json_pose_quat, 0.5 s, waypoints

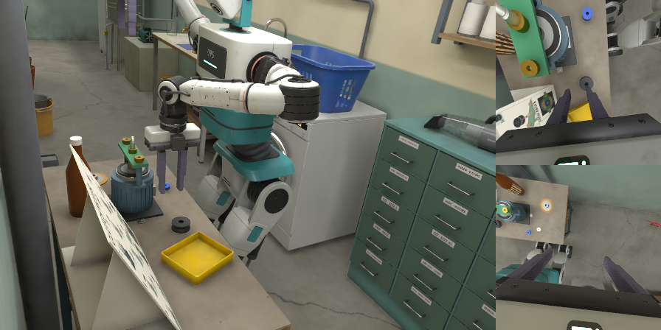R 340 -278 1206, 0 0 -100, 0 -100 0, 128. L 370 291 898, 0 0 -100, -100 -1 0, 38. Base. Camera 699 1192 1432, -47 -77 -43, -87 48 11
{"right": {"position": [0.340, -0.278, 1.206], "rotation": [0.000, 1.000, -0.001, 0.000], "gripper": 0.128}, "left": {"position": [0.370, 0.291, 0.898], "rotation": [0.000, -0.710, 0.704, 0.000], "gripper": 0.038}, "base": [0.000, 0.000, 0.000]}

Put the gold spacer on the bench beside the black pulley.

{"left": {"position": [0.411, 0.251, 0.993], "rotation": [0.000, -0.710, 0.704, 0.001]}}
